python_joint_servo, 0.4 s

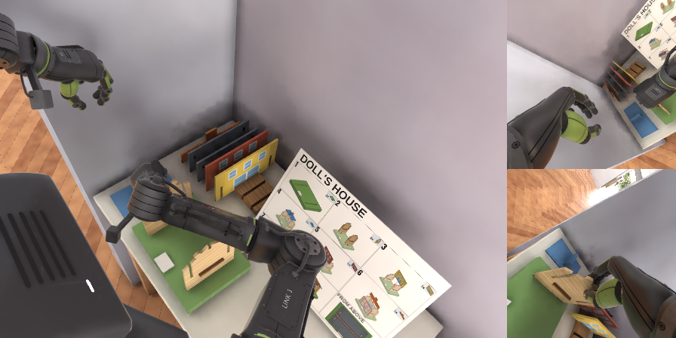R joints 64 6 -79 111 28 -85 23, 413 115 938, 40 -19 -90, 45 89 1, 1, tips 16 38 124, 24 55 125, 7 54 125, -11 43 56, -22 42 51. L joints 96 60 -55 120 86 -96 23, 419 239 1182, 11 18 -98, -86 52 0, 18, tips 15 -30 125, 24 -63 125, 6 -63 125, -10 -41 66, -22 -39 60. Torso joints 423. Base. Camera 7 -214 1744, 56 16 -81, 36 -93 7
right.servo_j([1.125, 0.103, -1.385, 1.937, 0.485, -1.492, 0.410])
right.gripper.move(0.001)
right.move_thumb(0.016, 0.038, 0.124)
right.move_index(0.024, 0.055, 0.125)
right.move_middle(0.007, 0.054, 0.125)
right.move_ring(-0.011, 0.043, 0.056)
right.move_little(-0.022, 0.042, 0.051)
left.servo_j([1.683, 1.053, -0.952, 2.098, 1.503, -1.679, 0.398])
left.gripper.move(0.018)
left.move_thumb(0.015, -0.030, 0.125)
left.move_index(0.024, -0.063, 0.125)
left.move_middle(0.006, -0.063, 0.125)
left.move_ring(-0.010, -0.041, 0.066)
left.move_little(-0.022, -0.039, 0.060)
torso.move(0.423)
base.move(0.000, 0.000, 0.000)

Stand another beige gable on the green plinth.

right.servo_j([1.107, 0.126, -1.377, 1.923, 0.495, -1.451, 0.398])
right.gripper.move(0.000)
right.move_thumb(0.016, 0.050, 0.120)
right.move_index(0.022, 0.049, 0.123)
right.move_middle(0.006, 0.047, 0.121)
right.move_ring(-0.010, 0.042, 0.056)
right.move_little(-0.021, 0.041, 0.051)
left.servo_j([1.683, 1.054, -0.952, 2.098, 1.503, -1.679, 0.398])
left.move_index(0.024, -0.064, 0.125)
left.move_little(-0.021, -0.039, 0.059)
